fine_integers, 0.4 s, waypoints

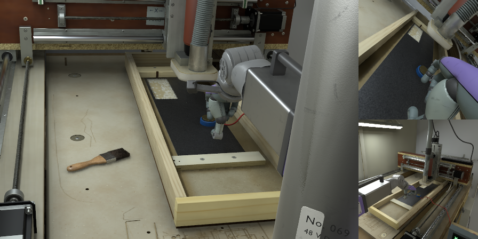R 578 543 56, 8 6 -99, 79 60 10, 27, tips 16 16 107, 16 80 106, 7 36 87, -8 31 78, -18 32 70. Camera -307 127 512, 79 45 -41, 52 -85 7
57811,54273,5599,13725,27719,1437,2741,1597,1573,10706,1590,7980,10593,668,3649,8656,-834,3115,7832,-1782,3207,6992

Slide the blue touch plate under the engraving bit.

57504,54095,5607,13724,27726,1392,2678,1591,1568,10705,1573,7931,10566,668,3569,8583,-832,3084,7727,-1753,3256,7078
